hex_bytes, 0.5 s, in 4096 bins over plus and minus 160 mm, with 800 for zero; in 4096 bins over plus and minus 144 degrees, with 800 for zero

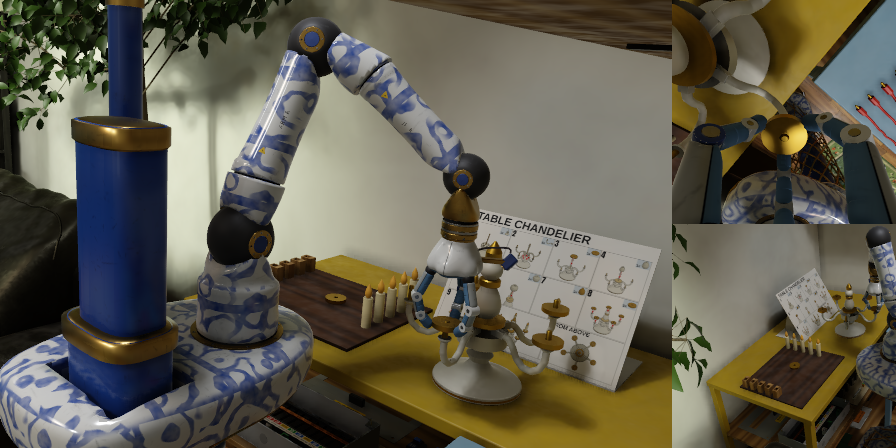R 221 413 1008, 0 100 0, -54 0 -84, 46, tips 0 -30 146, 27 16 146, -28 16 146. Base. Camera 582, 2 25 97, 100 -7 0

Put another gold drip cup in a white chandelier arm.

8018038A1800800800A7D8007808238AB86283774B86E83B800800800
